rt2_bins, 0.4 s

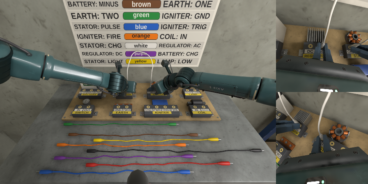R 631 -72 55, 56 48 -68, 65 -76 0, 10. L 629 51 55, 71 -14 -69, -18 -98 1, 10. Base. Head 0 40. Camera 115 0 466, 76 0 -65, 0 -100 0

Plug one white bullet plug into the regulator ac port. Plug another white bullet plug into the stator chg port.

0 127 127 130 128 128 128 197 127 128 130 128 127 129 197 128 128 128 128 128
